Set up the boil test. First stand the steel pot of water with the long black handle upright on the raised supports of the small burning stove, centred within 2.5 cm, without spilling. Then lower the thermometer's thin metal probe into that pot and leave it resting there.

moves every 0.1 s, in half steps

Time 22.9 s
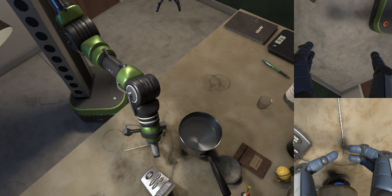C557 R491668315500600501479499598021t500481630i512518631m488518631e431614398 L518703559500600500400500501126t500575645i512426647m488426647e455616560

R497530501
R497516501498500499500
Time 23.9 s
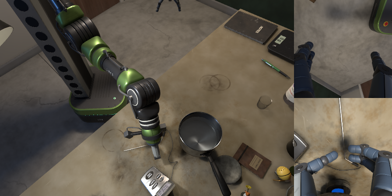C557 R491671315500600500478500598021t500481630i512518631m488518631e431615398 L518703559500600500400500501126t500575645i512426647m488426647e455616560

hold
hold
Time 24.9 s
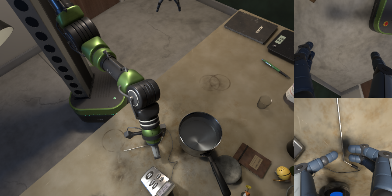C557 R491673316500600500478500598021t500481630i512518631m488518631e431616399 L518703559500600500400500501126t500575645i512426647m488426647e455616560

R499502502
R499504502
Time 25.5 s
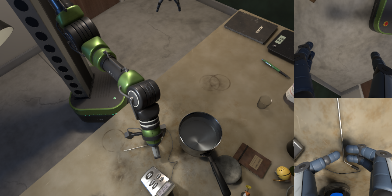C557 R491674315500600500478500598010t500486629i512513631m488513631e431615399 L518703559500600500400500501126t500575645i512426647m488426647e455616560

Rt500505501i500495500m500495500
Rt500504500i500495500m500495500
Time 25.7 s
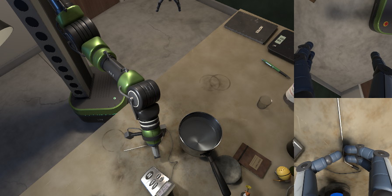C557 R491674315500600500478500598003t500490629i512510631m488510631e431615399 L518703559500600500400500501126t500575645i512426647m488426647e455616560

Rt500504500i500495500m500495500
Rt500505500i500495500m500495500
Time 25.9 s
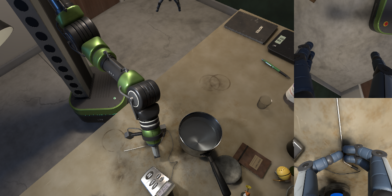C557 R491674315500600500478500598000t500491629i512508631m488508631e431615399 L518703559500600500400500501126t500575645i512426647m488426647e455616560

Rt500503499i500498499m500498499
Ri500498498m500498498
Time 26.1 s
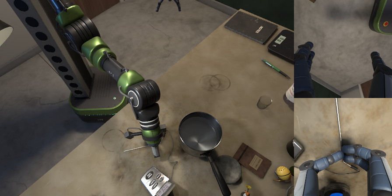C557 R491674316500600500478500598000t500493629i512506631m488506631e431615399 L518703559500600500400500501126t500575645i512426647m488426647e455616560

R499502504t500503498i500497498m500497498
Rt500503499
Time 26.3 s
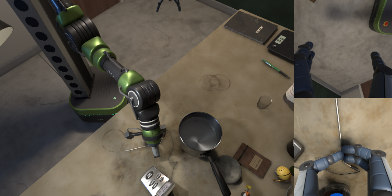C557 R491674316500600500478500598000t500494628i512506630m488506630e431615399 L518703559500600500400500501126t500575645i512426647m488426647e455616560

hold
hold
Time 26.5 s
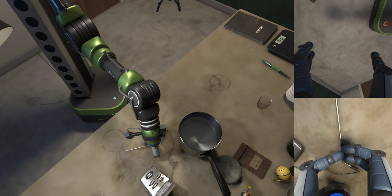C557 R491674316500600500478500598000t500494628i512506630m488506631e431615399 L518703559500600500400500501126t500575645i512426647m488426647e455616560

R497492503
R497486503500498500500t500504498i500496498m500496498
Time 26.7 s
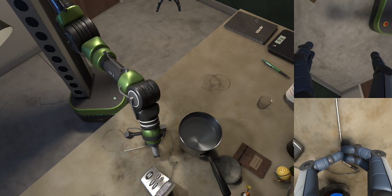C557 R491674316500600500478500598000t500494628i512506631m488506631e431615399 L518703559500600500400500501126t500575645i512426647m488426647e455616560

R497476503
R497466501
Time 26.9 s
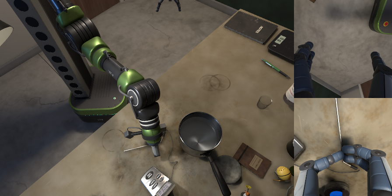C557 R491672316500600500478500597000t500494629i512506631m488506631e430616399 L519703559500600500400500501126t500575645i512426647m488426647e455616560

R497452503t500506496i500495497m500495497
R497444501
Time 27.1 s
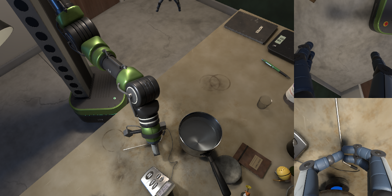C557 R491669316500600500478500597000t500494629i512506631m488506631e430616399 L518703559500600500400500501126t500575645i512426647m488426647e455616560

R499448502
R499458502t500507496i500494497m500494497
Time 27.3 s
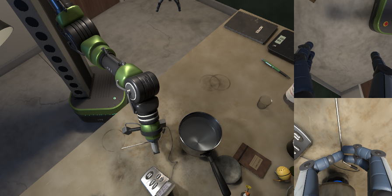C557 R491665316500600500478500597000t500494629i512506631m488506631e430616399 L518703559500600500400500501126t500575645i512426647m488426647e455616560

R499474504
Rt500508495i500493496m500493496
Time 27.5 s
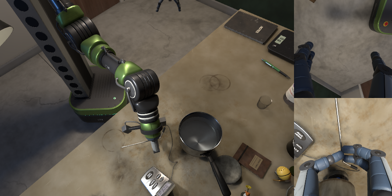C557 R491663316500600500478500597000t500494629i512506631m488506631e431615399 L518703559500600500400500501126t500575645i512426647m488426647e455616560

hold
Rt500509493i500492495m500492495
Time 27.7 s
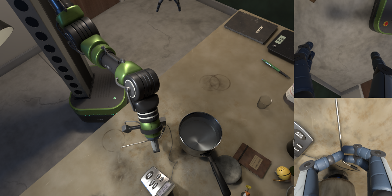C557 R491662316500600500478500597000t500494629i512506631m488506631e431615399 L518703559500600500400500501126t500575645i512426647m488426647e455616560

hold
Rt500510493m500491495
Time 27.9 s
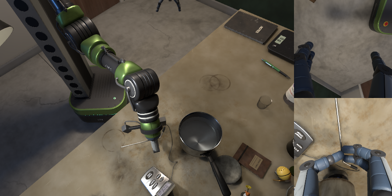C557 R491662316500600500478500597000t500494629i512506631m488506631e431615399 L518703559500600500400500501126t500575645i512426647m488426647e455616560

R498494499501502498500
R499488497502508494500t500511492i500491495
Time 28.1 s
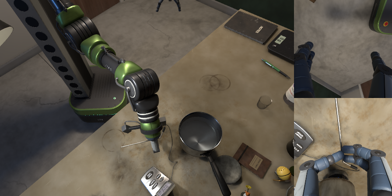C557 R491662316501600500478500598000t500494629i512506631m488506631e431615398 L518703559500600500400500501126t500575645i512426647m488426647e455616560

R499478491507516488500
R501468487511524478500t500512491i500490494m500490494
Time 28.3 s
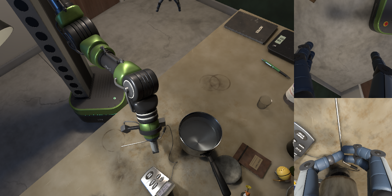C557 R491661315504600502483499598000t500494629i512506631m488506631e431615398 L518703559500600500400500501126t500575645i512426647m488426647e455616560

R502458484515532472500
R502452479519538467500
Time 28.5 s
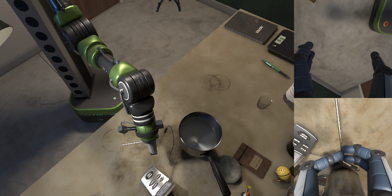C557 R492657313513599506492495600000t500494629i512506631m488506631e430614396 L518703559500600500400500501126t500575645i512426647m488426647e455616560

R504448478521542463500
R505446476522544461500
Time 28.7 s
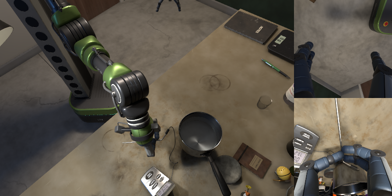C557 R493653311525596510503489599000t500494629i512506631m488506631e429612393 L518703559500600500400500501126t500575645i512426647m488426647e455616560

R506448479522544461500
R507448477522544461500
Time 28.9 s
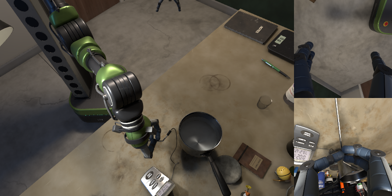C557 R494649309537592512514482597000t500494629i512506631m488506631e428610391 L518703559500600500400500501126t500575645i512426647m488426647e455616560

R509450478523544462500
R509452476523546462500
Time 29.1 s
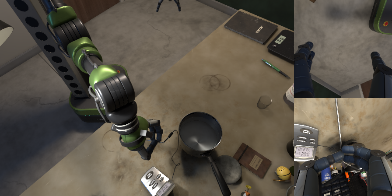C557 R495645307548587512524473593000t500494629i512506631m488506631e427609389 L518703559500600500400500501126t500575645i512426647m488426647e455616560

R513456477523546464500
R514458475521546463500
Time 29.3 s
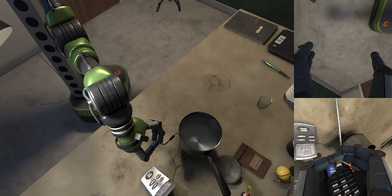C557 R497641305559580511533464587000t500494629i512506631m488506631e426608387 L518703559500600500400500501126t500575645i512426647m488426647e455616560

R516458476521544463500
R516460476521546463500
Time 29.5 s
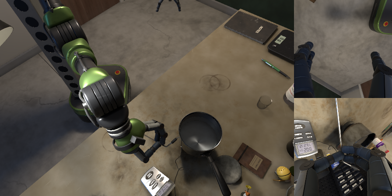C557 R498638303568573507540455580000t500494629i512506631m488506631e425608386 L518703559500600500400500501126t500575645i512426647m488426647e455616560

R516462476521546463500
R518466477521546463500
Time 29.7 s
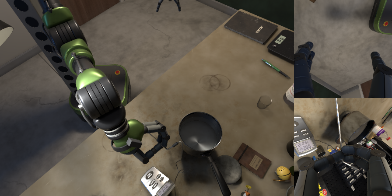C557 R500635300576565502545446571000t500494629i512506631m488506631e424608386 L518703559500600500400500501126t500575645i512426647m488426647e455616560

R520470478521546463500
R522472476521546463500
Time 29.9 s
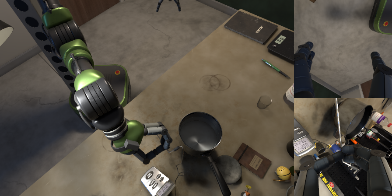C557 R502632298582557495548437561000t500494629i512506631m488506631e423608386 L518703559500600500400500501126t500575645i512426647m488426647e455616560

R522474476519546462500
R522478476519546462500
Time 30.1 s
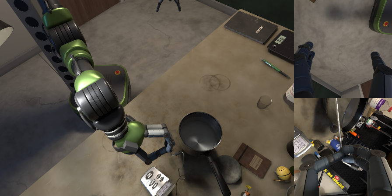C557 R504630296586548487548429551000t500494629i512506631m488506631e423609386 L518703559500600500400500501126t500575645i512426647m488426647e455616560

R522484476519546462500
R522490476517546462500
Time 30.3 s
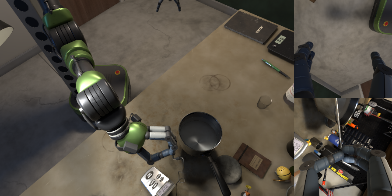C557 R506629294588542480547423543000t500494629i512506631m488506631e423610387 L518703559500600500400500501126t500575645i512426647m488426647e455616560

R525498475517548462500
R525504475515548461500
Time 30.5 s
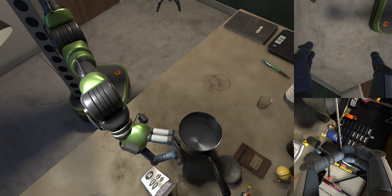C557 R509629291589532467542414530000t500494629i512506631m488506631e423611388 L518703559500600500400500501126t500575645i512426647m488426647e455616560

R529510481505546465500
R531516493491542475500
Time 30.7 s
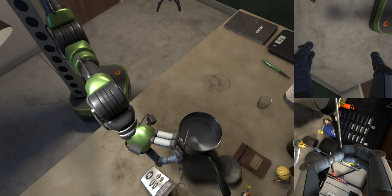C557 R511630288586524455537410524000t500494629i512506631m488506631e424612390 L518703559500600500400500501126t500575645i512426647m488426647e455616560

R532518511474532490500
R531510525458520507500
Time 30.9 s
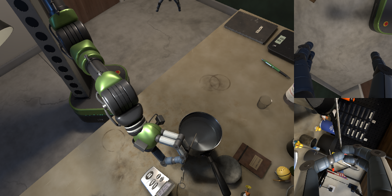C557 R514632289582518446537411527000t500494629i512506631m488506631e425615393 L518703559500600500400500501126t500575645i512426647m488426647e455616560

R525508535452510520500
R521506538452504524500
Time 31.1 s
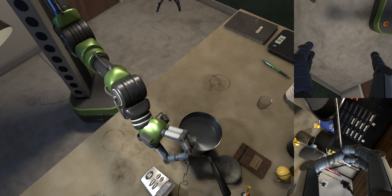C557 R516632292580515442543418538000t500494629i512506631m488506631e426618398 L518703559500600500400500501126t500575645i512426647m488426647e455616560

R518510537459502523500
R515514532467500517500
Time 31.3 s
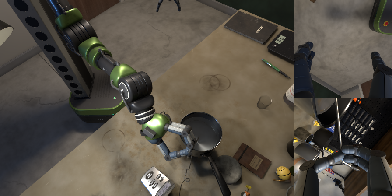C557 R518633294579513440548426547000t500494629i512506631m488506631e427620402 L518703559500600500400500501126t500575645i512426647m488426647e455616560

R514520529478500513500
R512526524486500508500
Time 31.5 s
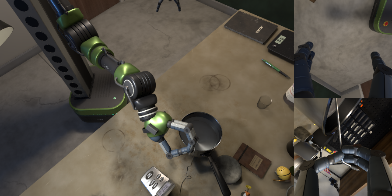C557 R519635297578512439551431552000t500494629i512506631m488506631e427622404 L518703559500600500400500501126t500575645i512426647m488426647e455616560

R510528523491500505500
R507528520492500503500
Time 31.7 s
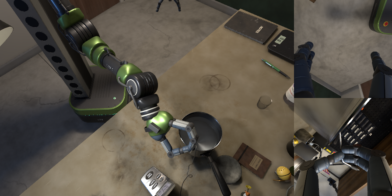C557 R520638298578512439552433553000t500494629i512506631m488506631e427622405 L518703559500600500400500501126t500575645i512426647m488426647e455616560

R506520517
hold
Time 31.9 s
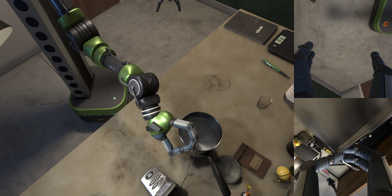C557 R521640299578511439552434554000t500494629i512506631m488506631e427623407 L518703559500600500400500501126t500575645i512426647m488426647e455616560

Rt500513490
hold
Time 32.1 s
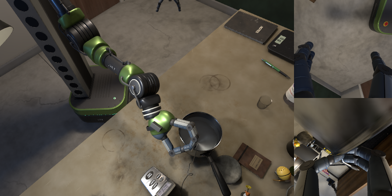C557 R521640300578511439552434555000t500494629i512506631m488506631e427623407 L518703559500600500400500501126t500575645i512426647m488426647e455616560

hold
hold
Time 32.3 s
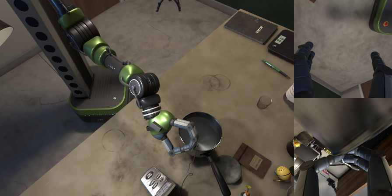C557 R521640300578511439552434555000t500494629i512506631m488506631e427623407 L518703559500600500400500501126t500575645i512426647m488426647e455616560

R496498500t500510493i500493496m500492496
R493498502502502501500t500503498i500497499m500497499
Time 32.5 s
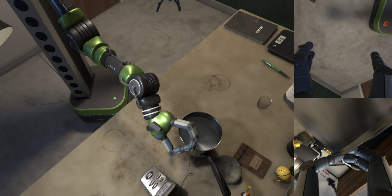C557 R521640300578511439552434554000t500494629i512506631m488506631e427623407 L518703559500600500400500501126t500575645i512426647m488426647e455616560

R486494508t500499500i500501500m500501500
R478490517t500498500i500502500m500502500
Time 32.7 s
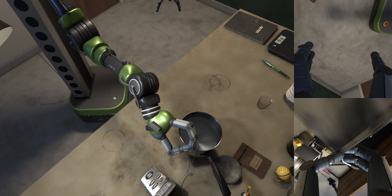C557 R520640300578512438553434554000t500494629i512506631m488506631e427623407 L518703559500600500400500501126t500575645i512426647m488426647e455616560

R468486526t500496500i500504500m500504500
R462484532t500494500i500506500m500506500
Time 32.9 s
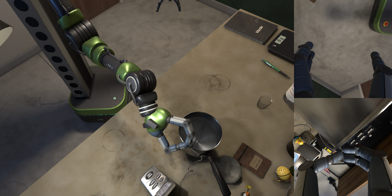C557 R518640301578512438553434553000t500492629i512508631m488508631e425625409 L518703559500600500400500501126t500575645i512426647m488426647e455616560

R455476538t500490501i500510500m500510500
R449470547t500496501i500503500m500503500
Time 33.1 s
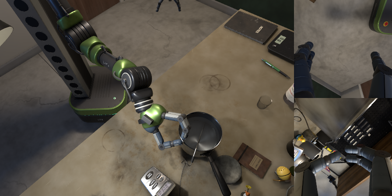C557 R514637305578512438553434553012t500485629i512514631m488514631e422628412 L518703559500600500400500501126t500575645i512426647m488426647e455616560

R441462558t500491501i500509500m500509500
R435456567t500484500i500515500m500515500
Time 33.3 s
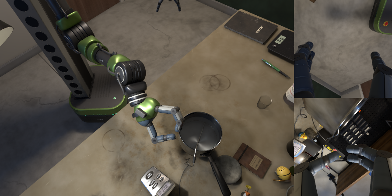C557 R509635310578512438553434553019t500481630i512517631m488517631e419631415 L518703559500600500400500501126t500575645i512426647m488426647e455616560

R434454569t500481503i500519503m500519503
R441458563
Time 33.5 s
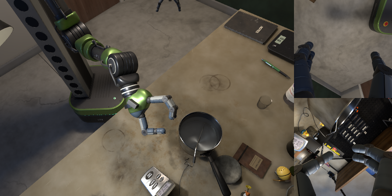C557 R504631315578512438553434553044t500469631i512529633m488529633e414635420 L518703559500600500400500501126t500575645i512426647m488426647e455616560

R455468549
R467476534
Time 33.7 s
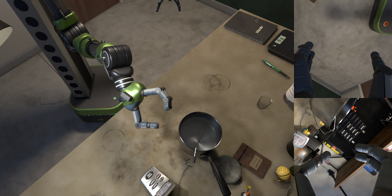C557 R501629319578512438553434553051t500466632i512533634m488533634e411637423 L518703559500600500400500501126t500575645i512426647m488426647e455616560

R481486521
hold
